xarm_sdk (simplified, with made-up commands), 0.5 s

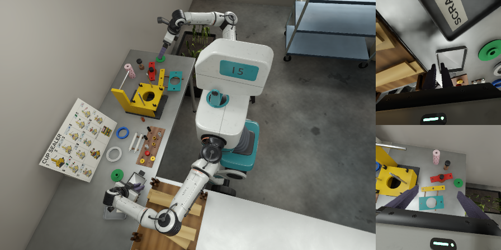R 484 -381 284, 50 0 -87, 0 -100 0, 128. L 407 408 31, -10 -40 -91, 97 -26 1, 15. Base. Camera -16 530 1209, 20 -42 -89, -96 -27 -9
right.set_servo_cartesian([484.3, -380.8, 283.8, -179.9, -30.1, -0.3])
right.set_gripper_position(850)
left.set_servo_cartesian([407.5, 408.3, 30.8, 179.3, 24.4, 74.9])
left.set_gripper_position(102)
base.move(0.0, 0.0, 0.0)

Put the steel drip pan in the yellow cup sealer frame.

right.set_servo_cartesian([484.2, -380.9, 283.8, -179.8, -30.1, -0.3])
left.set_servo_cartesian([416.3, 382.8, 65.3, 179.9, 8.3, 75.1])
left.set_gripper_position(189)
base.move(-0.1, 0.0, 0.0)
